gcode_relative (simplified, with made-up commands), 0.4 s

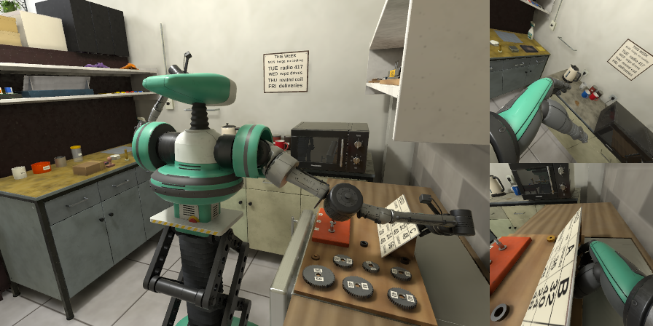R 221 -683 888, 15 64 -75, 98 -16 6, 53, tips 15 0 125, 15 93 126, 6 44 75, -10 40 66, -22 40 59. L 470 211 1399, 73 -55 -41, -59 -81 4, 96, tips 15 12 123, 21 -106 124, 4 -106 125, -13 -107 122, -28 -104 102. Base. Camera -761 -505 1409, 88 38 -28, 38 -92 -3

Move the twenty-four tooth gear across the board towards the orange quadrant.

T1 G91 G1 X-10.3 Y3.5 Z0.9 A-0.5 B0.7 C1.5 S33.0
T1 M100 (thumb) 3.1 14.9 -16.4
T1 M100 (index) 1.0 -14.1 -17.1
